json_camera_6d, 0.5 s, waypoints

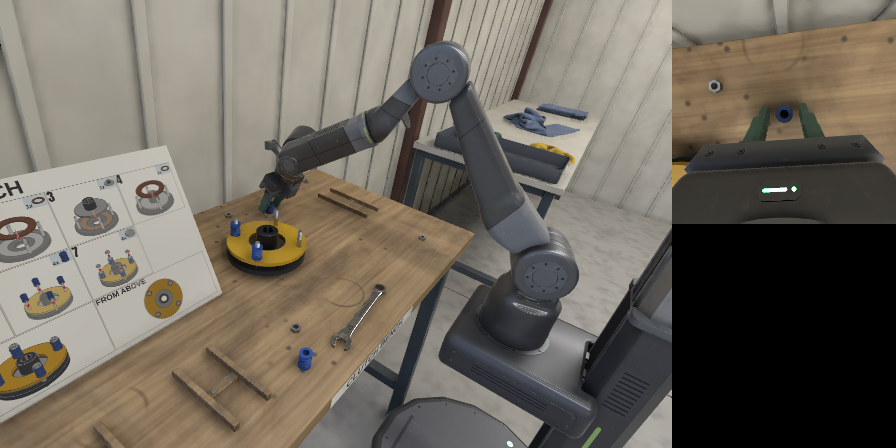R -183 -52 1087, -46 62 64, 60 -33 73, 42. Base. Camera 536, 13 -86 -49
{"arm": {"position": [-0.183, -0.052, 1.087], "rotation": [-0.661, -0.718, 0.218, 0.596, -0.326, 0.733], "gripper": 0.042}, "base": [0.000, 0.000, 0.000]}

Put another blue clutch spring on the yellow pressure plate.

{"arm": {"position": [-0.182, -0.061, 1.082], "rotation": [-0.662, -0.717, 0.219, 0.597, -0.327, 0.733], "gripper": 0.000}, "base": [0.000, 0.000, 0.000]}
